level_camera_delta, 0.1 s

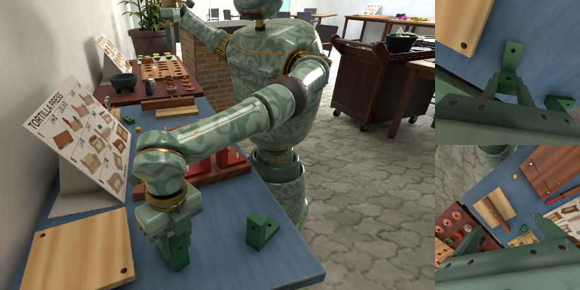R -180 150 1077, 0 100 0, -10 0 -99, 110. L -94 422 325, 1 100 -1, 77 0 64, 35. Base. Camera 483, -2 51 86, 100 3 0

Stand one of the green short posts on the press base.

R500500500 L500500500500500500490 B500500500
